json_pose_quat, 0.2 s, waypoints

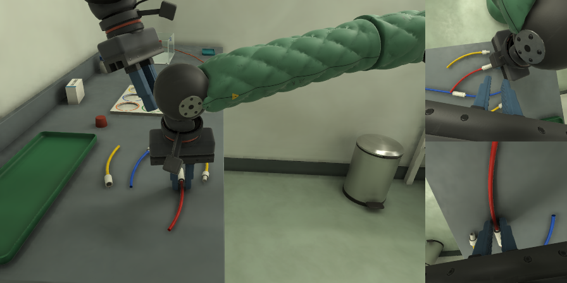R 798 423 16, 18 -11 -98, 50 87 0, 14. L 851 445 172, -35 -20 -92, -49 87 0, 19. Camera 372 703 391, 67 -56 -48, -62 -78 4
{"right": {"position": [0.798, 0.423, 0.016], "rotation": [0.104, 0.255, 0.961, -0.029], "gripper": 0.014}, "left": {"position": [0.851, 0.445, 0.172], "rotation": [0.196, 0.246, -0.948, 0.052], "gripper": 0.019}}

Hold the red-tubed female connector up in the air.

{"right": {"position": [0.798, 0.423, 0.031], "rotation": [0.105, 0.250, 0.962, -0.029], "gripper": 0.040}, "left": {"position": [0.851, 0.445, 0.171], "rotation": [0.199, 0.243, -0.948, 0.052]}}
